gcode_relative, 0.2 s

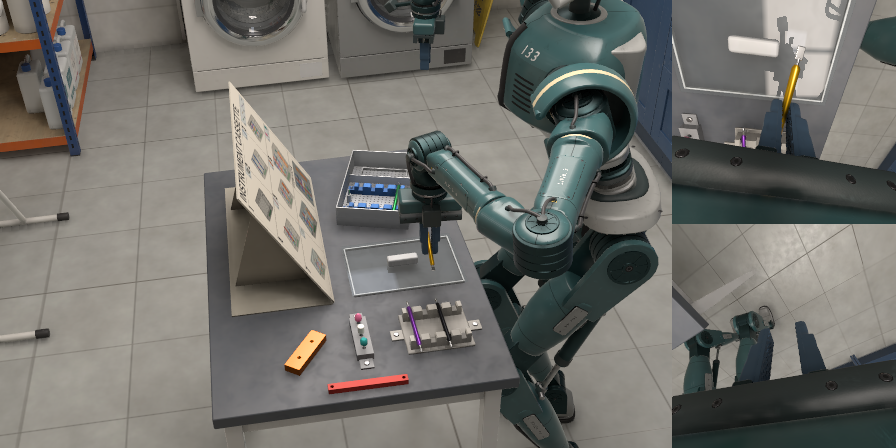R 293 -387 952, -1 0 -100, -14 -99 0, 26. L 312 261 905, -1 0 -100, -100 -6 1, 7. Base. Camera 385 1587 1968, 6 -79 -60, -100 -3 -5

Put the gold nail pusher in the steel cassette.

T2 G91 G1 X14.9 Y-43.4 Z-3.4 A-0.3 B0.1 C-1.7 S0.0
